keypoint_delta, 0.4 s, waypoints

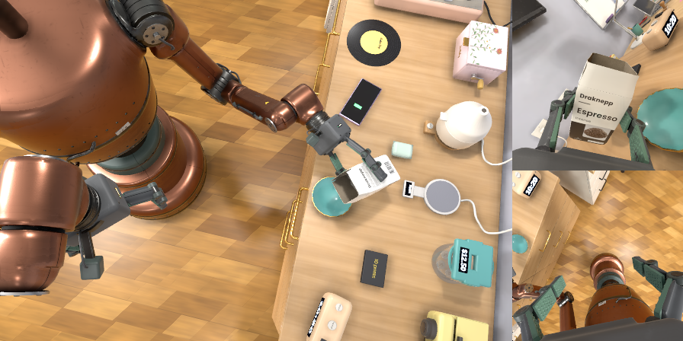R -232 655 84, 0 100 0, -85 0 -53, 138. L 288 903 227, 63 12 -77, -40 90 -19, 76. Camera 1022, 0 96 27, 100 0 0

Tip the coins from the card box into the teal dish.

R500500500500500500500500500 L506516528558487538509479521
